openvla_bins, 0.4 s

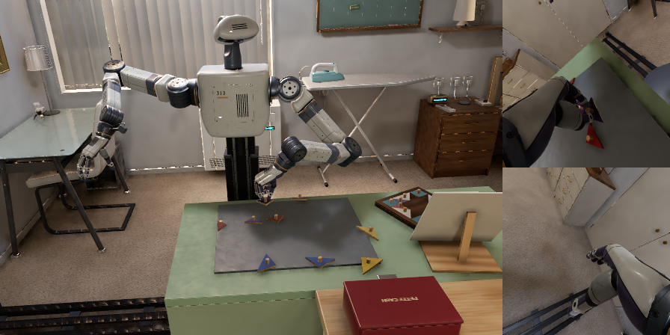R -589 19 1609, 5 91 42, -67 34 -66, 96, tips 15 -12 123, 21 106 124, 4 106 125, -13 107 122, -28 104 102. L 54 111 1557, 4 91 41, 100 -4 -1, 0, tips 15 -36 125, 16 -60 126, 7 -43 71, -10 -40 63, -21 -39 57. Base. Camera 1684, -4 -91 -42

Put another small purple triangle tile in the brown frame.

128 128 128 128 128 128 255 128 128 128 128 128 128 128 128 128 128 128 128 128 128 128 196 138 94 126 95 114 0 128 128 128 128 128 128 128 128 128 128 128 128 128 128 128 128 128 128
